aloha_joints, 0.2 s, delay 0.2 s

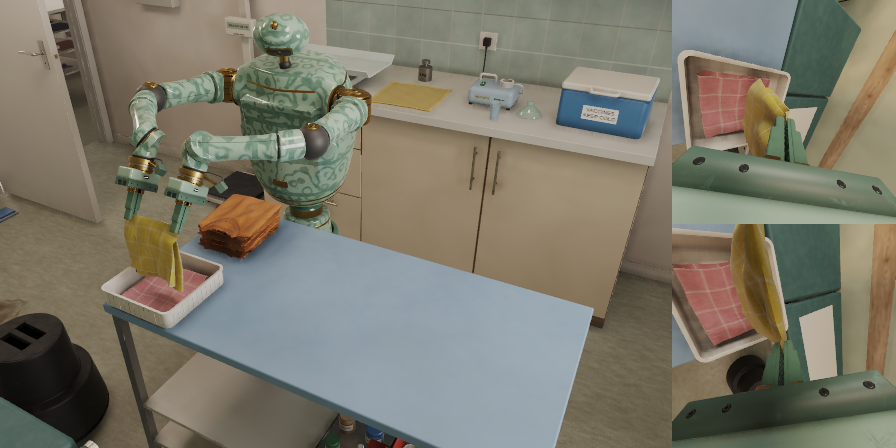R joints 108 15 -100 64 -125 73 -58, 714 -87 222, 57 6 -82, 82 4 57, 3. L joints 102 12 -88 63 -140 84 123, 708 67 224, 58 -2 -82, 82 4 58, 2. Torso joints 301. Base. Camera 1602 1039 1001, -74 -42 -52, -49 87 -2
[1.772, 0.210, -1.536, 1.104, -2.452, 1.466, 2.146, 0.02, 1.879, 0.260, -1.747, 1.115, -2.175, 1.268, -1.019, 0.03, 0.301, 0.000, 0.000, 0.000]

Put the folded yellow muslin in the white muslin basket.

[1.703, 0.176, -1.523, 0.997, -2.524, 1.297, 2.177, 0.00, 1.800, 0.206, -1.746, 0.999, -2.271, 1.113, -0.932, 0.00, 0.301, 0.000, 0.000, 0.000]
